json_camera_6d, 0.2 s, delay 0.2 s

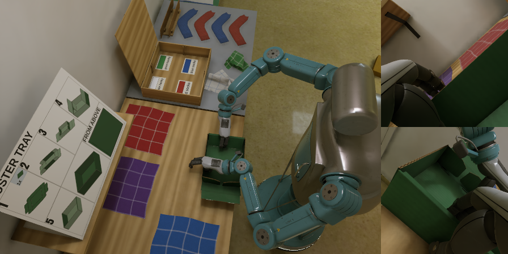R 164 66 1403, -2 59 81, -15 80 -58, 31, tips 15 33 125, 21 78 126, 4 78 126. L 42 187 1320, -49 37 79, 85 40 34, 60, tips 17 -11 121, 21 -86 125, 4 -86 125. Base. Camera 1256, 0 -52 -85
{"right": {"position": [0.164, 0.066, 1.403], "rotation": [0.989, 0.128, -0.074, -0.147, 0.799, -0.583], "gripper": 0.031, "thumb": [0.015, 0.033, 0.125], "index": [0.021, 0.078, 0.126], "middle": [0.004, 0.078, 0.126]}, "left": {"position": [0.042, 0.187, 1.320], "rotation": [0.187, -0.841, 0.507, 0.853, 0.395, 0.340], "gripper": 0.060, "thumb": [0.017, -0.011, 0.121], "index": [0.021, -0.086, 0.125], "middle": [0.004, -0.086, 0.125]}, "base": [0.000, 0.000, 0.000]}

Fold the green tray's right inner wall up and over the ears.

{"right": {"position": [0.164, 0.064, 1.404], "rotation": [0.988, 0.132, -0.083, -0.156, 0.776, -0.611], "gripper": 0.024, "thumb": [0.015, 0.037, 0.124], "index": [0.021, 0.076, 0.126], "middle": [0.004, 0.076, 0.125]}, "left": {"position": [0.043, 0.194, 1.327], "rotation": [0.187, -0.836, 0.516, 0.854, 0.398, 0.334], "gripper": 0.077, "thumb": [0.015, 0.005, 0.121], "index": [0.021, -0.086, 0.125], "middle": [0.004, -0.086, 0.125]}, "base": [0.000, 0.000, 0.000]}
